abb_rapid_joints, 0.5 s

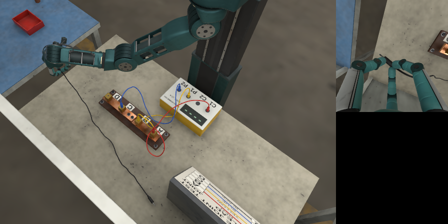R joints 45 49 54 -39 -72 -126, 445 -494 200, -3 -16 -99, 13 98 -17, 14, tips 0 -25 152, 8 5 149, -10 6 150. Torso joints 809. Base. Camera 678 353 1228, -36 -29 -89, -68 74 4
MoveAbsJ [45.5,48.5,53.8,-39.4,-71.7,-125.7], vmax, fine, tool0;
g_MoveTo 13.8;
Set_thumb [0.0,-25.1,152.2];
Set_index [8.0,4.6,148.9];
Set_middle [-9.7,5.6,150.1];
Set_torso [809.4];
Set_base [0.0,0.0,0.0];

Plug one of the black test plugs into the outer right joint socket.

MoveAbsJ [45.7,48.7,53.8,-39.0,-71.5,-126.1], vmax, fine, tool0;
g_MoveTo 0.0;
Set_thumb [0.0,-25.1,152.6];
Set_index [-0.7,-0.2,143.3];
Set_middle [0.7,1.4,144.7];
